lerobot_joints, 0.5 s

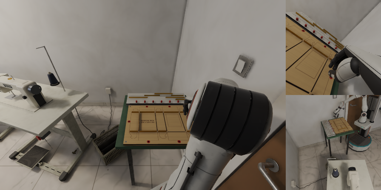R joints 55 6 116 28 37 -69, 442 -392 881, -1 1 -100, 92 -38 -1, 6, tips 21 53 176, 33 80 178, 9 80 178, -14 57 93, -30 56 84. Torso joints 390. Base. Head -23 36. Camera 21 121 1473, 75 -31 -59, -39 -92 0
{"j1.pos": 55.0, "j2.pos": 5.6, "j3.pos": 116.4, "j4.pos": 27.6, "j5.pos": 36.9, "j6.pos": -69.3, "grip.pos": 5, "thumb_x.pos": 21.4, "thumb_y.pos": 52.7, "thumb_z.pos": 175.9, "index_x.pos": 33.4, "index_y.pos": 80.3, "index_z.pos": 177.9, "middle_x.pos": 9.3, "middle_y.pos": 80.4, "middle_z.pos": 177.6, "ring_x.pos": -14.1, "ring_y.pos": 57.2, "ring_z.pos": 93.4, "little_x.pos": -30.3, "little_y.pos": 55.7, "little_z.pos": 84.3, "t1.pos": 390.1, "forward.pos": 0.0, "left.pos": 0.0, "turn_left.pos": 0.0, "pan.pos": -22.9, "tilt.pos": 35.9}

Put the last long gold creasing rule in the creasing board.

{"j1.pos": 48.5, "j2.pos": 21.1, "j3.pos": 96.1, "j4.pos": 19.8, "j5.pos": 37.4, "j6.pos": -55.8, "grip.pos": 5, "thumb_x.pos": 21.6, "thumb_y.pos": 52.8, "thumb_z.pos": 175.9, "index_x.pos": 33.4, "index_y.pos": 79.5, "index_z.pos": 177.9, "middle_x.pos": 9.4, "middle_y.pos": 80.4, "middle_z.pos": 177.6, "ring_x.pos": -14.1, "ring_y.pos": 57.2, "ring_z.pos": 93.5, "little_x.pos": -30.0, "little_y.pos": 55.8, "little_z.pos": 84.4, "t1.pos": 390.1, "forward.pos": -0.1, "left.pos": 0.0, "turn_left.pos": 0.0, "pan.pos": -22.9, "tilt.pos": 35.9}
